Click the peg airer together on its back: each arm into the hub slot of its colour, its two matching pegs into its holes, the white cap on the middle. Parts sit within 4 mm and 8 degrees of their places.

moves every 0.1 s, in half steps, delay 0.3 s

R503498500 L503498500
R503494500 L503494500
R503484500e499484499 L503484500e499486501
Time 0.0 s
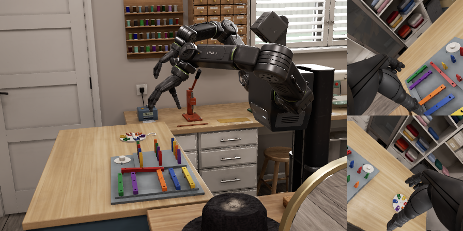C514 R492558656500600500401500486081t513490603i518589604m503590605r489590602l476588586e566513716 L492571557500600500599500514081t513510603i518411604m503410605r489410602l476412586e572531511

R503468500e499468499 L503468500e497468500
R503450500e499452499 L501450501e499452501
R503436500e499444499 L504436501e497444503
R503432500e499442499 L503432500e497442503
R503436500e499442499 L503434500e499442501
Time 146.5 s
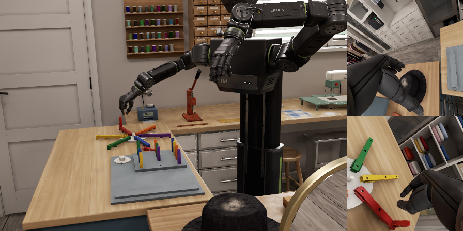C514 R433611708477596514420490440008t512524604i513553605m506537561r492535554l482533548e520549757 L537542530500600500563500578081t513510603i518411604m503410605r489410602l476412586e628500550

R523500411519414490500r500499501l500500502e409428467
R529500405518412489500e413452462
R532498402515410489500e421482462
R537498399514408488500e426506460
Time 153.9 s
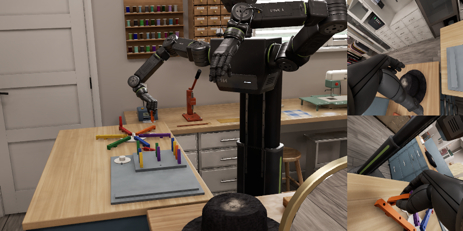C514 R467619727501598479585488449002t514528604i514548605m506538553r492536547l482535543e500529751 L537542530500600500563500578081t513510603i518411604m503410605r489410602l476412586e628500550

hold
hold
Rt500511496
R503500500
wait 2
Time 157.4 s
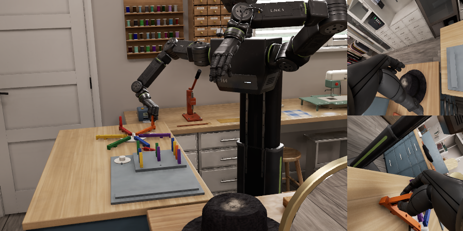C514 R468626726495596473581488442005t510527603i514549605m506538552r492536547l482535543e501534752 L537542530500600500563500578081t513510603i518411604m503410605r489410602l476412586e628500550

R504426496t501498501i499505500m500499504r500499503l500500502
R506432487500498500500t502500501i499504500m500499505l500499503
R512454463500494500500t502500501m500498507r500497504l501498505
R519474434500488500500m500498504r500499505l500499503
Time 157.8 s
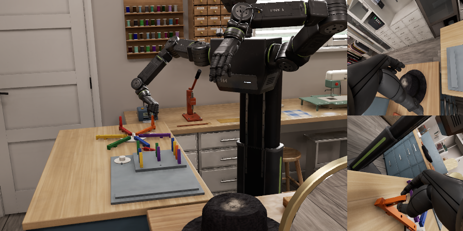C514 R468621726495596474581488442010t510523603i514552605m506538552r492536547l482535543e503531752 L537542530500600500563500578081t513510603i518411604m503410605r489410602l476412586e628500550

R529490399499482499500m500500502l500500502
R537496369499476499500m500500502l500500501
R541498349497472500500r500500502l500500501
R545498339499470501500l500500501
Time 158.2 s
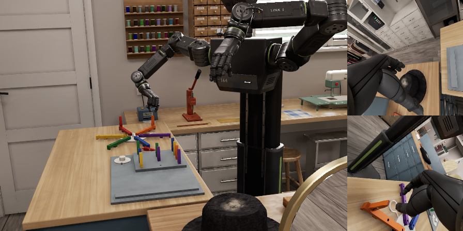C514 R469612721496596474582488444011t512522604i513556605m506536558r492533552l482533547e507526753 L537542530500600500563500578081t513510603i518411604m503410605r489410602l476412586e628500550

R548498336497470500500m500500502l500500501
R549498334499470499500l501499501
R548498333499470499500l501499501
R548498333499470499500m499501501
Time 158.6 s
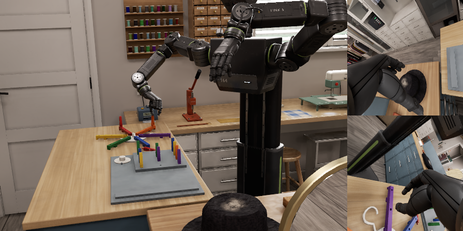C514 R475612699500596474589488456011t512522604i513556605m506536560r492534555l482534549e501527751 L537542530500600500563500578081t513510603i518411604m503410605r489410602l476412586e628500550

R546498332497470500500
R546498332497470500500
R546498332497470500500
R549498332497470500500
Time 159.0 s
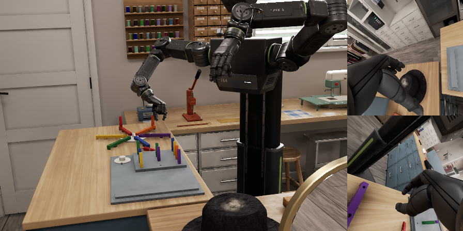C514 R481612673505597474595488472011t512522604i513556605m506536562r492533555l482533550e486532742 L537542530500600500563500578081t513510603i518411604m503410605r489410602l476412586e628500550

R549498332497470500500
R547498330497472500500
R546498332497472500500
R546498335499472501500
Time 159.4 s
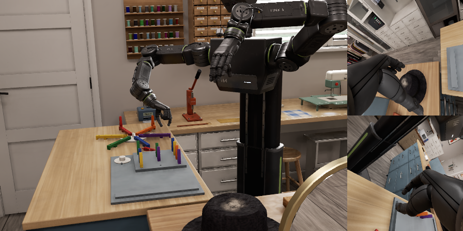C514 R488612646509596475598487488012t512522604i513556606m505537562r492533555l482533550e470541724 L537542530500600500563500578081t513510603i518411604m503410605r489410602l476412586e629499550

R543498348499472501500
R539500366499476501500e497526342
R530508401497482500500
R520516432497488500500
